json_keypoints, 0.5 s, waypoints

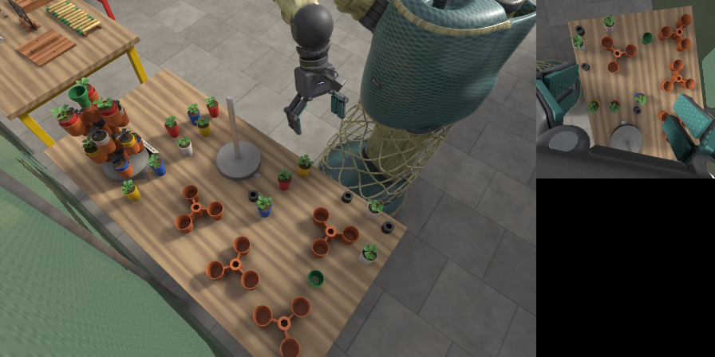R 606 194 507, 2 35 -94, 100 -5 0, 112. Base. Camera 958 610 1129, -23 -45 -86, -89 46 0
{"arm": {"points": [603.6, 152.4, 619.8, 539.7, 197.3, 507.3, 671.5, 190.7, 507.2]}, "base": [0.0, 0.0, 0.000]}

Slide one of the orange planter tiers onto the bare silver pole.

{"arm": {"points": [600.6, 158.4, 596.7, 550.8, 202.3, 484.1, 654.6, 197.2, 484.1]}}
